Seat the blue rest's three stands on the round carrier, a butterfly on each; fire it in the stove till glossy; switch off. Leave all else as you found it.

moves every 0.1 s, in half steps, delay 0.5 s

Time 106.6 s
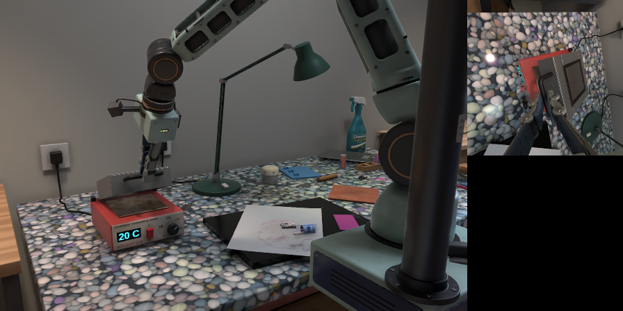C512 R450553477474587542453451574009e543451432

R447460583512498508500
R447472583512498508500
R451482577512498508500
R460490563511498506500
R472496543509498505500
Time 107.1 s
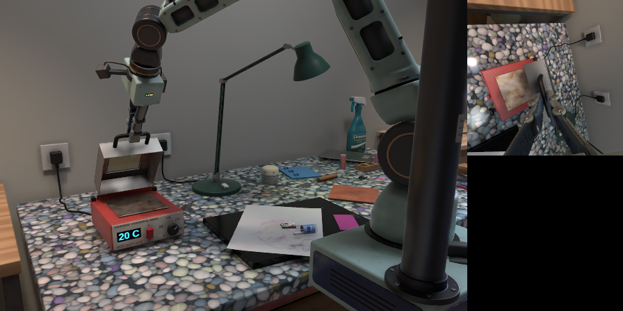C512 R438535496470581551458441569009e539453436

R485498523
R494498507
hold
hold
R499498498503498501521
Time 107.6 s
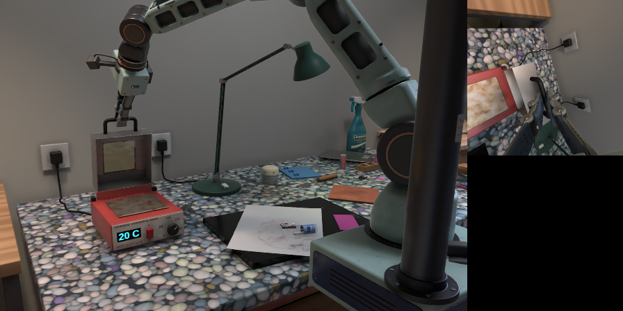C512 R427531514466575557461434564009e531461444

hold
R500498500500498500500
R503502501
hold
hold
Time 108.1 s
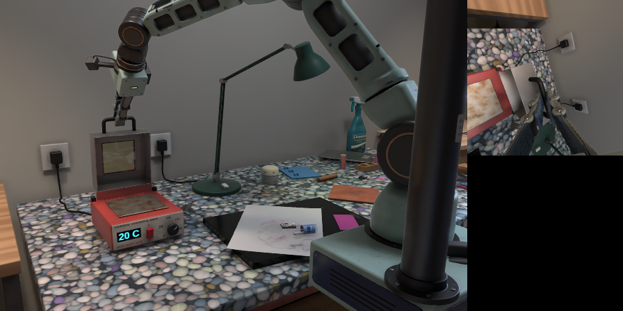C512 R426531515465574557461433563011e530461444

R500500500
hold
hold
R509486490
R522474479
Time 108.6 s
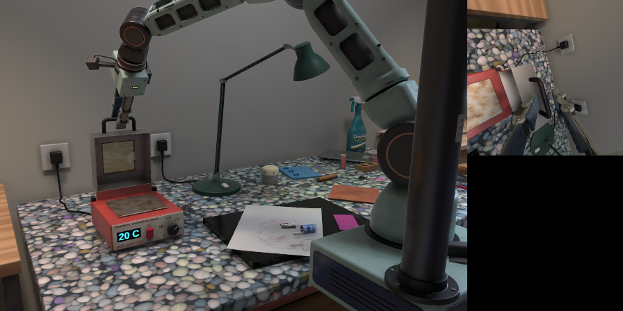C512 R426530515465574557461433563030e531461444

R553476475497502499500
R584492478492502497500
R600508486490504497500
R607520492488504496500
R607528499487504494500
R606532501487506494500
R606534501488506496500
R607534503488504496500
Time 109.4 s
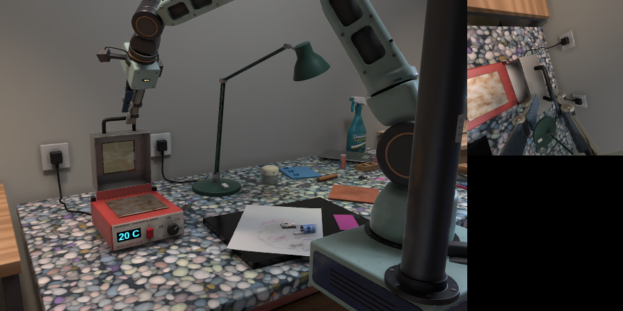C512 R440527510466576555461435565030e544452438

R605534504487504494500
R602536503487506494500
R602534503487506494500
R607534503487506494500
R605534504488506496500
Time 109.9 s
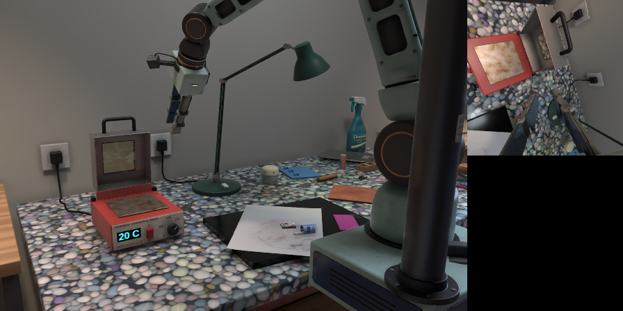C512 R469535510470582548462443573030e560446431

R604536502490504495500
R607536503489504494500
R605534504489506494500
R607534503487506494500
R604534502489504494500
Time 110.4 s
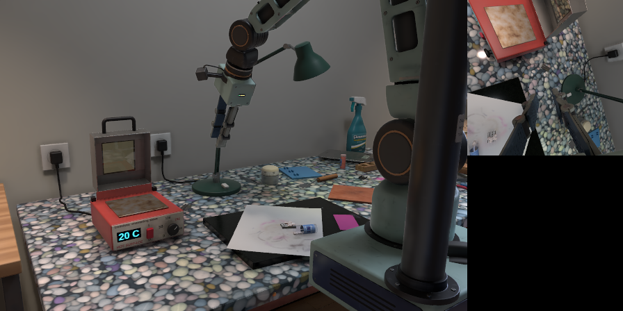C512 R497544511475588540464454581030e568443425

R605534504489504494500
R605532504489506494500
R607530505489506494500
R607526505489506494500
R606522508489506494500
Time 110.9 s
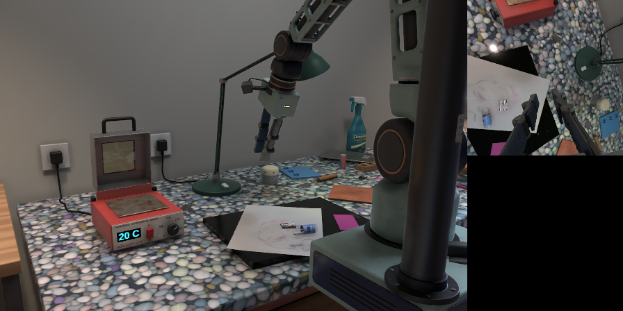C512 R526554512480593531466464587030e572443423

R609518509489506494500
R608514511489504494500
R608508513491504493500
R609504515491506493500
R609500515491506493500
